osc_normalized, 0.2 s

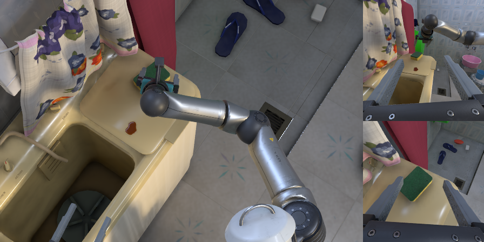R 549 -361 114, 34 -56 -75, -91 -40 -10, 80. L 444 75 246, 20 -97 -10, -97 -21 12, 80. Camera 136 180 1664, 17 -28 -94, -83 -56 1

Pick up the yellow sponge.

[0.116, 0.031, -0.044, 0.077, -0.007, -0.314, -1.00, 0.000, 0.000, 0.000, 0.000, 0.000, 0.000, -1.00]
